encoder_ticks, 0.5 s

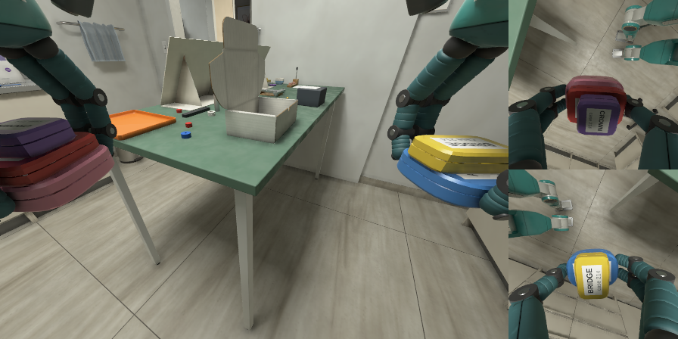R joints 73 62 -50 131 91 -100 83, 335 -169 121, -1 1 -100, 100 -1 -1, 66, tips 0 -43 146, 12 39 147, -12 40 147. L joints 74 64 -52 131 92 -99 82, 337 174 121, -1 0 -100, -100 0 1, 73, tips 0 47 145, 12 -43 147, -12 -43 147. Torso joints 476. Base. Head 0 32. Camera 197 0 201, 85 0 -52, 0 -100 0
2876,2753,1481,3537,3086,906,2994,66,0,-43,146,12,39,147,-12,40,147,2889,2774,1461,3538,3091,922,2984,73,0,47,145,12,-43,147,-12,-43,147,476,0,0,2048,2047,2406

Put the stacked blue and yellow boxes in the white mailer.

2875,2753,1481,3537,3086,907,2993,51,0,-32,145,12,29,146,-12,31,146,2890,2773,1461,3537,3091,921,2983,58,0,35,145,12,-34,146,-12,-33,146,476,8,-86,2167,2048,2406
